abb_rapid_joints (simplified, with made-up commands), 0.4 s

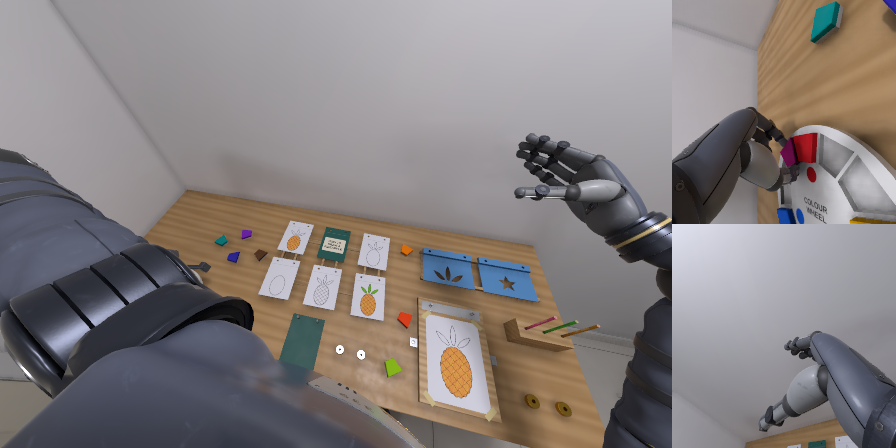R joints 27 25 -7 120 -103 51 -121, 512 -70 505, -4 100 -4, 99 5 15, 96, tips 15 -12 123, 21 106 124, 4 106 125, -13 107 122, -28 104 102. L joints -19 93 -65 96 0 -49 128, 117 691 28, -38 32 -87, -66 -76 0, 19, tips 15 -22 124, 15 -66 125, 7 -45 62, -10 -42 56, -22 -41 51. Torso joints 776. Base. Camera 115 39 720, 53 32 -79, 51 -86 0
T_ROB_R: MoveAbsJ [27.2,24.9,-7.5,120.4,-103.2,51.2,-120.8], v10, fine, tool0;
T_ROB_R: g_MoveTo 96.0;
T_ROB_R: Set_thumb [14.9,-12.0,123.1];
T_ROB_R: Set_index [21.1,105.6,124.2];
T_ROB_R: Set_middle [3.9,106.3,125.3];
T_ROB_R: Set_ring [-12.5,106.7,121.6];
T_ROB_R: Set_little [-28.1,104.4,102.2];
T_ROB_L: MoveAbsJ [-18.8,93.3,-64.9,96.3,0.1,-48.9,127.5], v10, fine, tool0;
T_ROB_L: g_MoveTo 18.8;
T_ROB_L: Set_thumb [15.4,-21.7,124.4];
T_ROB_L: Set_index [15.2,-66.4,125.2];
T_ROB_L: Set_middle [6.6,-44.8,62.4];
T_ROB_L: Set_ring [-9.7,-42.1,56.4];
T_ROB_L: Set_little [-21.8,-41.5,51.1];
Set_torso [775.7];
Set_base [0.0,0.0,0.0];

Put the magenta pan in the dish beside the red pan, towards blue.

T_ROB_L: g_MoveTo 21.7;
T_ROB_L: Set_thumb [15.5,-18.9,124.5];
T_ROB_L: Set_index [15.2,-68.5,125.5];
T_ROB_L: Set_middle [6.6,-44.8,62.5];
T_ROB_L: Set_ring [-9.8,-42.3,56.2];
T_ROB_L: Set_little [-21.4,-41.5,51.1];
